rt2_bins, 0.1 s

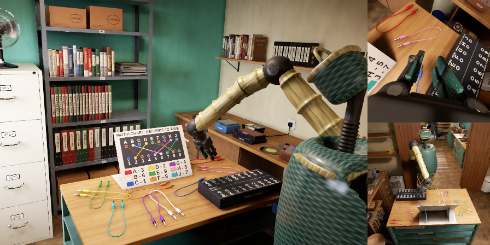R 830 -67 989, 24 -60 -77, -92 -39 2, 31. Camera -450 802 1575, 85 -46 -26, -46 -88 5

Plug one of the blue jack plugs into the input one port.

0 128 129 110 128 128 128 185
